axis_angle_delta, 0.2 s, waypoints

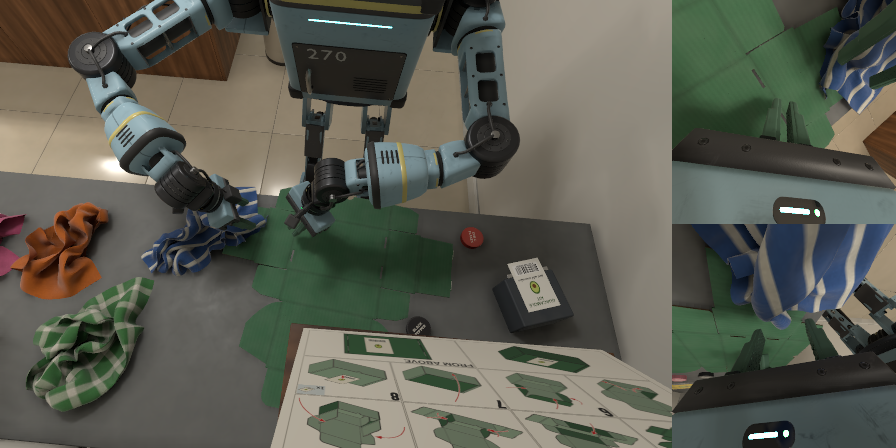R 448 -207 70, -22 41 -89, -90 -44 1, 57. L 467 -86 59, 11 -40 -91, -74 -65 20, 10. Base. Camera 858 29 896, -44 -2 -90, -10 99 3

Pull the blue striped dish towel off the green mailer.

right position: 0.0 0.0 0.0; rotation: -0.46 -0.62 0.64 0.1
left position: -1.9 -1.9 0.1; rotation: -0.25 -0.26 -0.93 14.5; gripper: 1.0
base: 0.0 0.0 0.0
